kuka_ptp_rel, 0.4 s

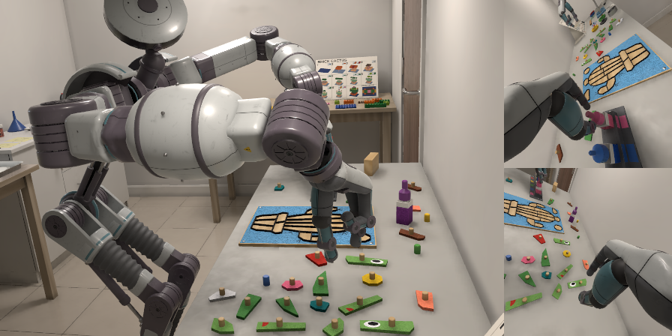R joints 134 73 -100 62 126 -76 -66, 743 -675 193, 0 0 -100, 62 78 0, 25, tips 21 26 154, 23 89 155, 9 54 93. L joints 144 48 -118 119 86 -33 -2, 672 56 127, 20 2 -98, -30 95 -4, 16, tips 21 -32 152, 23 -83 156, 9 -54 93. Torso joints 344. Base. Camera 766 -1417 557, -21 93 -29, 98 20 -8

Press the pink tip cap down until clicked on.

R: PTP_REL {A1 0.06, A2 -0.05, A3 0.01, A4 -0.02, A5 -0.04, A6 -0.03, A7 0.06}
L: PTP_REL {A1 0.84, A2 0.27, A3 2.32, A4 -3.16, A5 13.47, A6 -4.35, A7 -7.12}
L: GRIP(12.8)
L: SET_thumb({thumb_x 0.4, thumb_y -1.0, thumb_z -0.5})
L: SET_index({index_x -0.6, index_y 0.9, index_z -1.0})
